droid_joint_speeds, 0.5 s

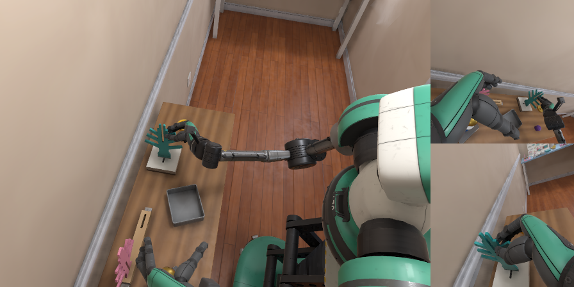R joints 25 13 -28 97 -39 -83 134, 609 -226 176, 85 -1 -53, 0 -100 0, 1, tips 15 38 124, 24 53 126, 6 54 125, -10 40 59, -20 38 54. L joints 14 40 17 129 76 -77 64, 444 197 377, 10 -89 -45, -98 -17 13, 96, tips 15 12 123, 21 -106 124, 4 -106 125, -13 -107 122, -28 -104 102. Torso joints 301. Camera 367 396 1016, 8 -60 -80, -97 -24 9

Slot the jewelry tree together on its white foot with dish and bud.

[-0.02, 0.00, 0.00, -0.04, -0.02, 0.04, 0.04, 1.00, 0.000, 0.000, 0.000, 0.000, 0.000, 0.000, 0.000, 0.000, 0.000, 0.000, 0.000, 0.000, 0.000, 0.000, 0.000, 0.00, 0.00, 0.00, 0.00, 0.00, 0.00, 0.00, 0.00, 0.000, 0.000, 0.000, 0.000, 0.000, 0.000, 0.000, 0.000, 0.000, 0.000, 0.000, 0.000, 0.000, 0.000, 0.000, 0.000]
